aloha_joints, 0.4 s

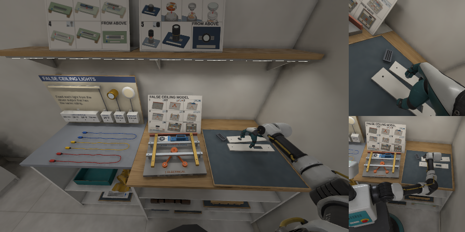R joints 5 66 75 70 -50 -4, 438 -645 887, 1 4 -100, 98 -19 1, 69, tips 15 5 124, 23 88 125, 6 89 125, -10 40 66, -21 39 60. Torso joints 353. Base. Camera 91 -33 1469, 77 -25 -59, -30 -95 1
[0.096, 1.160, 1.313, 1.228, -0.879, -0.063, 0.72, 0.015, 0.005, 0.124, 0.023, 0.088, 0.125, 0.006, 0.089, 0.125, -0.010, 0.040, 0.066, -0.021, 0.039, 0.060, 0.353, 0.000, 0.000, 0.000]

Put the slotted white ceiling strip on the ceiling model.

[0.237, 1.073, 1.086, 1.124, -0.885, -0.127, 0.72, 0.015, 0.004, 0.124, 0.023, 0.088, 0.125, 0.006, 0.089, 0.125, -0.010, 0.040, 0.067, -0.021, 0.039, 0.059, 0.353, 0.000, 0.000, 0.000]
